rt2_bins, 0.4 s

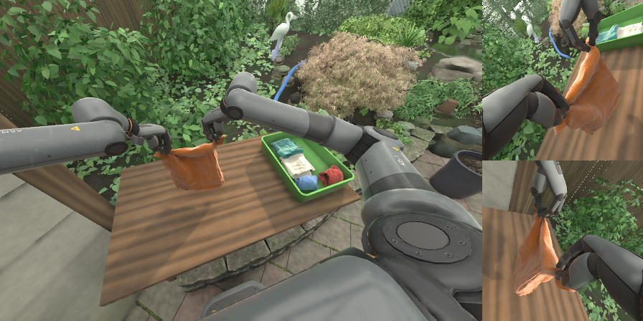R 597 -92 297, -1 0 -100, 71 70 -1, 1, tips 19 42 122, 25 60 124, 6 59 124, -13 54 121. L 600 94 285, 0 0 -100, -76 65 0, 0, tips 16 -48 120, 24 -55 124, 6 -59 124, -13 -53 121. Base. Camera 125 -26 681, 64 -23 -73, -33 -94 0

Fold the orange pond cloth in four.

0 155 128 122 128 128 128 255 128 128 128 128 128 128 128 128 128 128 128 128 154 128 114 128 128 128 255 128 128 128 128 128 128 128 128 128 128 128 128 128 128 128
